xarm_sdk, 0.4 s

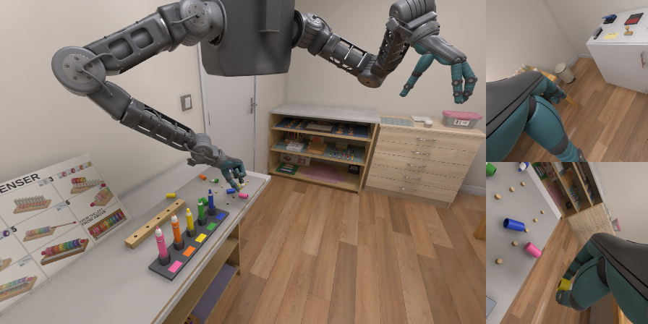R 150 -161 129, 42 20 -89, -43 90 1, 7, tips 15 31 124, 15 61 126, 7 45 63, -11 43 56. L 542 168 477, 0 0 -100, -100 0 0, 96, tips 15 12 123, 21 -106 124, 4 -106 125, -13 -107 122. Base. Camera 749 -546 570, -75 50 -43, 56 83 -1
right.set_servo_cartesian([149.8, -161.1, 128.6, 179.7, 27.5, -154.7])
right.set_gripper_position(66)
right.move_thumb(15.0, 30.7, 124.2)
right.move_index(15.3, 61.4, 125.6)
right.move_middle(7.0, 44.8, 62.9)
right.move_ring(-10.6, 42.8, 55.7)
left.set_servo_cartesian([542.5, 168.0, 477.1, 180.0, -0.1, -90.0])
left.set_gripper_position(850)
left.move_thumb(15.1, 12.0, 123.1)
left.move_index(21.1, -105.7, 124.2)
left.move_middle(4.0, -106.2, 125.3)
left.move_ring(-12.5, -106.9, 121.5)
base.move(0.0, 0.0, 0.0)

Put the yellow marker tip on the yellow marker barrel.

right.set_servo_cartesian([192.9, -243.5, 151.4, 179.3, 50.8, -153.2])
right.set_gripper_position(0)
right.move_thumb(16.0, 44.3, 120.3)
right.move_index(17.4, 49.1, 121.4)
right.move_middle(6.9, 44.9, 63.3)
right.move_ring(-10.8, 42.9, 55.5)
left.set_servo_cartesian([542.6, 168.0, 477.2, 180.0, 0.0, -89.9])
